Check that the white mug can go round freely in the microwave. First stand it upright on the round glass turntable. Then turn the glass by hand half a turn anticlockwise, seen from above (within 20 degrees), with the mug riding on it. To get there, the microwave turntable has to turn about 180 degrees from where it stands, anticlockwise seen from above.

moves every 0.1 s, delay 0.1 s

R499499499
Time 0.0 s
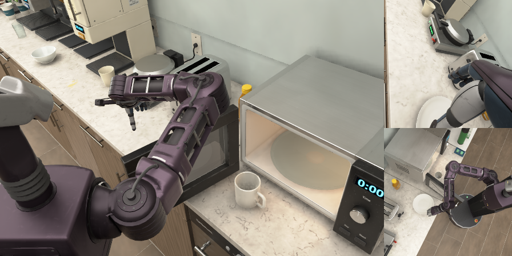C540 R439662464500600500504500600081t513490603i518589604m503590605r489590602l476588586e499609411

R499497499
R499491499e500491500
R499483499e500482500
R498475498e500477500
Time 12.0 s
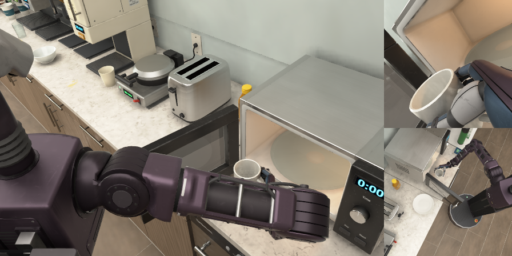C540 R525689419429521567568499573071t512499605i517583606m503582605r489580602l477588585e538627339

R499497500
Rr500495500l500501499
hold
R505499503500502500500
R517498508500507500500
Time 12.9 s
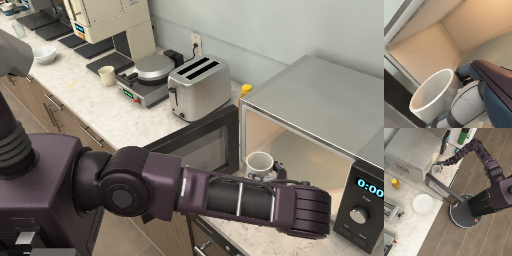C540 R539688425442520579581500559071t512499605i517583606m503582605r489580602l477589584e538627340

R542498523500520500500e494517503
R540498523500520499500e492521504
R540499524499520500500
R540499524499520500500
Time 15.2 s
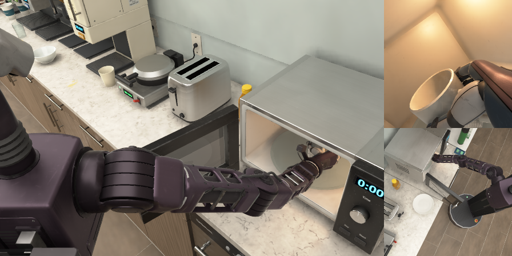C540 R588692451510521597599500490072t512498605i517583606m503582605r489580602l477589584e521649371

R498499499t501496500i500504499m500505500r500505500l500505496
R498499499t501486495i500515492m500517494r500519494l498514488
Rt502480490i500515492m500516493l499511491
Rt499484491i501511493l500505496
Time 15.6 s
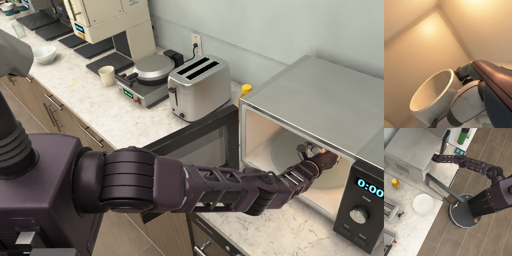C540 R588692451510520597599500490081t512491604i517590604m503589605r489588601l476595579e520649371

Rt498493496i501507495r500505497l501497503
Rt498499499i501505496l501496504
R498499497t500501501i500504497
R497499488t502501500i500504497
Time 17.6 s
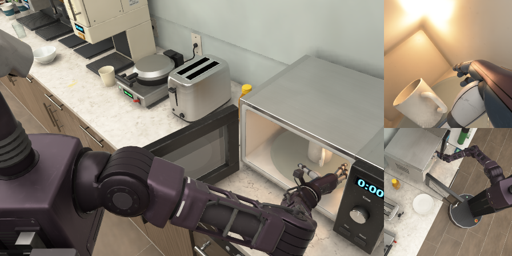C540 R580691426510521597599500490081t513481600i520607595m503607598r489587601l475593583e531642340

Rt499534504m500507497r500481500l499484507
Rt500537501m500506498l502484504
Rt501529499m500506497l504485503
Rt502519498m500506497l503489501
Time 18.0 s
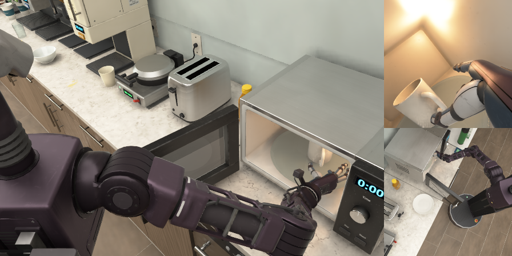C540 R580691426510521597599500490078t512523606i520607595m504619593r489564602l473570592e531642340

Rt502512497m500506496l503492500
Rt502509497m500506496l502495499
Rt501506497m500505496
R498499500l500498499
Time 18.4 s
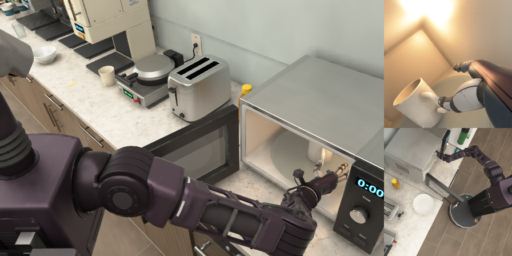C540 R580691426510521597599500490066t514538603i520607595m504627588r489563602l477561592e531642340

R490498498502499504500
R482496497504498509500
R475494495506498513500
R470494495507498516500
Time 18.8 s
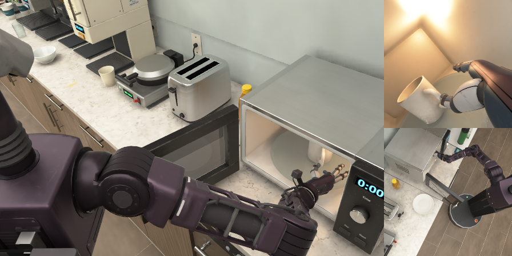C540 R576691425508518598599507491064t514541601i520607595m504629586r489563602l477559591e532640338

R468494495507497517500
R467494495507497517500
R468493497508497517500
R468494502508497517500
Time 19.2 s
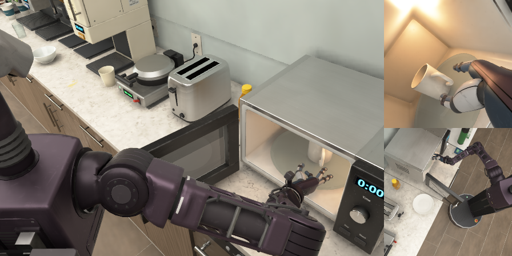C540 R561688423501507600594534497064t514541601i520607595m504629586r489563602l477559591e534634332

R471494511508497517500
R473494520507497517500
R475494528507497517500
R477495533507497517500
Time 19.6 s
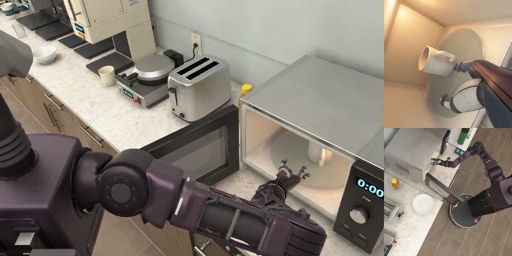C540 R550685430497494600583556506064t514541601i520607594m504629586r489563602l477559591e533637333

R482498541506497515500
R489499548505497512500
R498501552502497506500
R507504553500497502500
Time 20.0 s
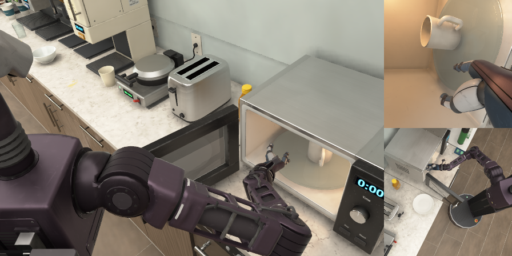C540 R545684448495483598569570516065t514541601i520607594m504629586r489563602l477559591e528647345

R517504551
R524504545
R528503536500500499500
R528502525500501499500
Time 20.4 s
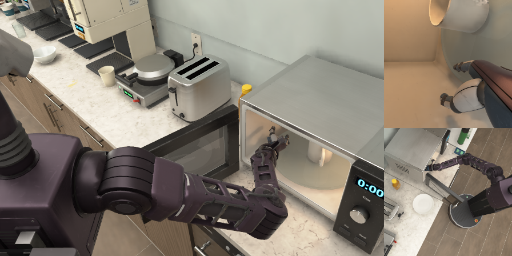C540 R553685469492482598569570518065t514541601i520608594m504629586r489563602l477559591e519653365

R523505515
R516509509498501500500
R507513504
R501512501
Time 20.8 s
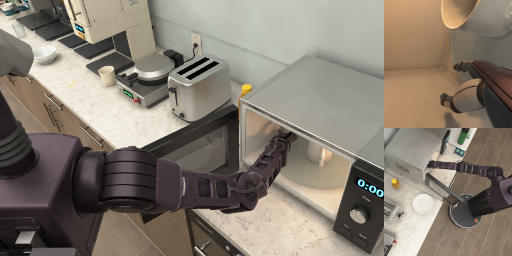C540 R562686475493482598569570518065t514541601i520608594m504629586r489563602l477559591e510655378

R499509500
R498507499m499502497
Rm495505492
Rm490506492
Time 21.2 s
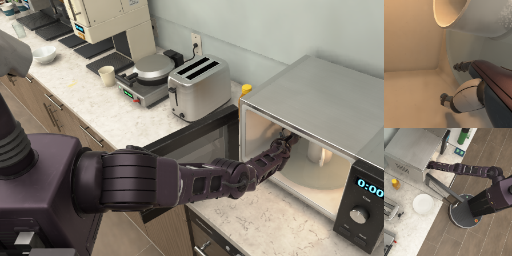C540 R562690476493483598569570517064t514541601i520608594m508627588r489563602l477559591e507652386

R499502499m485505492
Rm484505492
R499504498m484505492
R496504495m484505492
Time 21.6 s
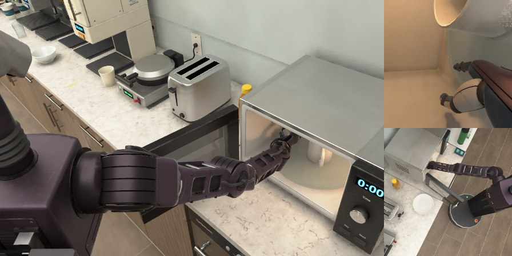C540 R563690476493483598570569517064t514541601i520608594m506628588r489563602l477559591e507652386

R490504493
R485504491m485504491
R483504489m486504491
R483504487500499502500m487505491
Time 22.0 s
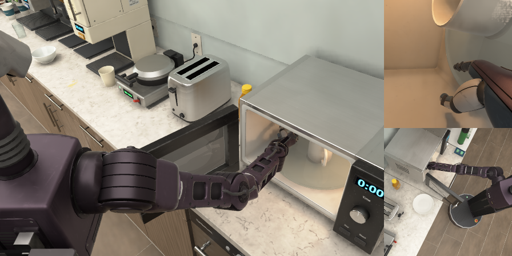C540 R559690473494483598571569516063t514541601i520608594m502626589r489563602l477559591e508659374

R481504484m490509487
R481504480500498503500m492509488
R482505475m495508490
R484505470m497507493
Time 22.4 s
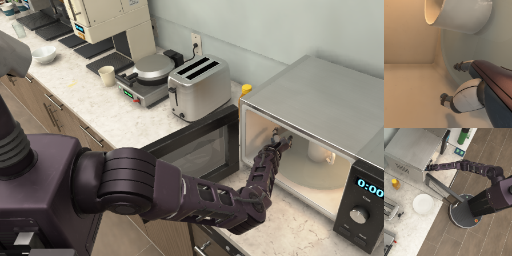C540 R552690467493483598570569518063t514541601i520608594m502625588r489563602l477559591e517657360

R487505466499500502500m498505495
R493504464499501502500m498505495
R499503462499502502500m497508491
R507502462500503502500m497509490
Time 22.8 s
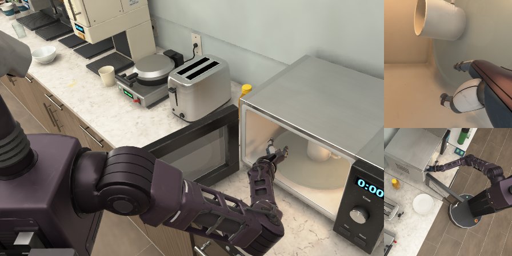C540 R548690455493483598570570517062t514541601i520609594m504624590r489563602l477559591e521655349

R513502463500503501500m496511488
R519503467500504501500m494512485
R524503472500504501500m492513482
R527504479500505502500m489509486
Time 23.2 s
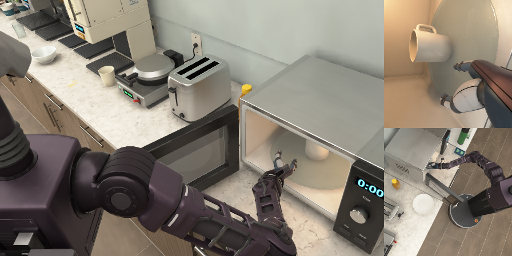C540 R554690438499483598571570513064t514541601i520609594m506628587r489563602l477559591e524652335

R528505485499505502500m487506489
R528505490499505502500m484506489
R527505494499505502500
R524505499500505502500m485507489
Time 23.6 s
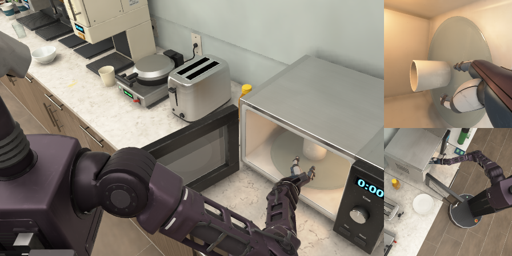C540 R565690433504483598572569509064t514541601i520609594m504627587r489563602l477559591e524652334

R521505502500505503500m486506491
R518506503499505503500m488505494
R516506505499504503500m490504495
R514505506499503503500m492506493
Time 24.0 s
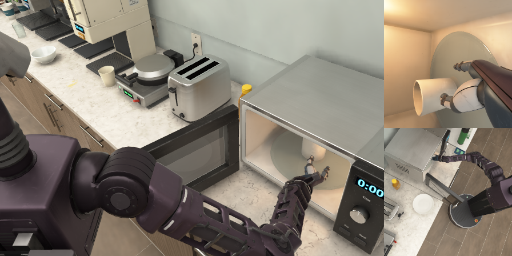C540 R576690433512482598572569503063t514541601i520609593m501625590r489563602l477559591e523654339

R511505506499503503500m494510487
R505505504m496513482
Rm497512485
R499504499500500502500m497510487
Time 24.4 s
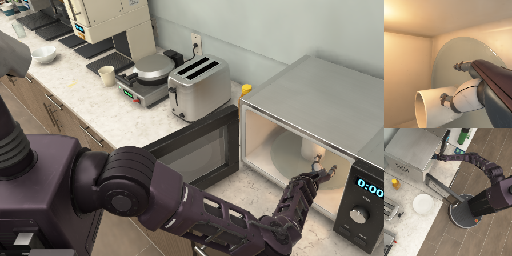C540 R580690435515483597572570501063t514541601i520609593m504626590r489563602l477559591e523654343

Rm496509488
Rm495509488
R499503499t499484503i498480509m495483510r501513500l500511501
R499496499t498451502i497478511m498448515r501525500l499526496
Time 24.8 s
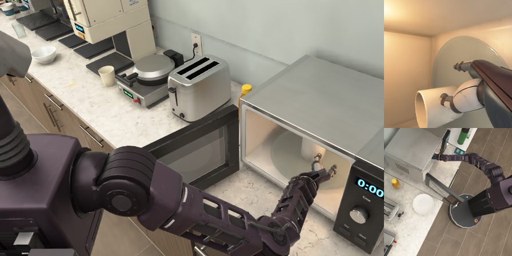C540 R581690435515482597572570502064t514541602i520608594m505626589r489564602l477559591e522655343

R499488499t499452502i498482509m498449515r500522500l500524496
R498483499m502472506r500513499l501516495
R495485498m501502501l501506497
R489490492t500496499m500509501
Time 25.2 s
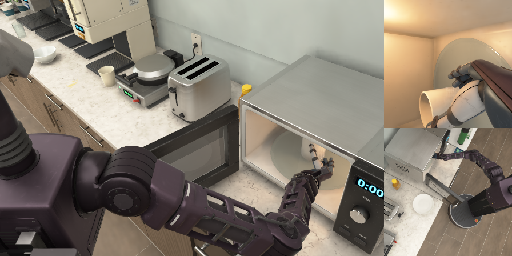C540 R581686434516483597571571501078t513493604i518588604m503579605r489587602l476585587e528646339

R483494486m500507500r500501500
R476497477
R470498470
R464499465m500501500l499503498
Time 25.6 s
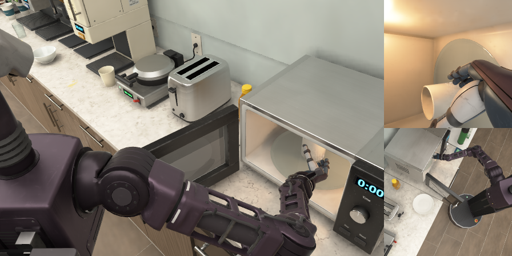C540 R573684427516484597570571501081t513491604i518588605m503587605r489589602l477584588e531640329

R462499464e494495464
R464499466
R468499469
R476500477
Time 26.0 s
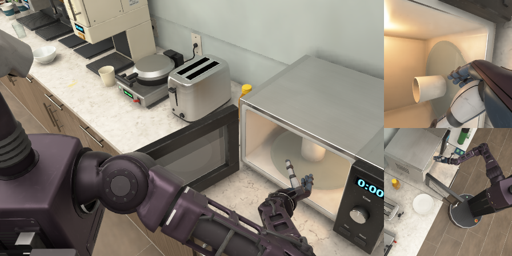C540 R559684414516484597570571500081t513491604i518588605m503588605r489589602l477584588e529638318

R484500485
R492500494
hold
hold
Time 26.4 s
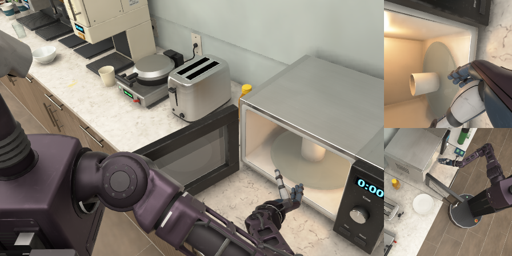C540 R551684407516483597571571501081t513491604i518588605m503588605r489589602l477584588e526638312

hold
hold
hold
R498500502
hold
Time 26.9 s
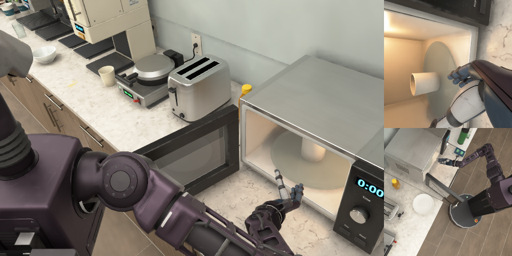C540 R551684407516483597571571501081t513491604i518588605m503588605r489589602l477584588e526638312

hold
hold
hold
hold
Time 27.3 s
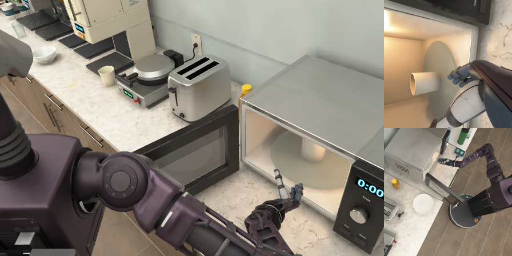C540 R551684407516483597571571501081t513491604i518588605m503588605r489589602l477584588e526638312

hold
hold
hold
hold
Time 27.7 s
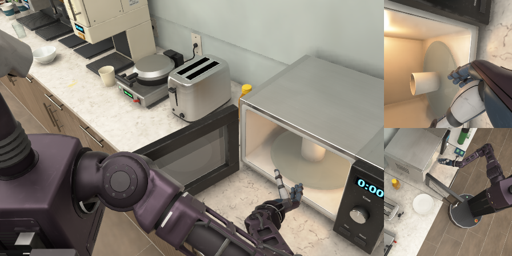C540 R551684407516483597571571501081t513491604i518588605m503588605r489589602l477584588e526638312

done
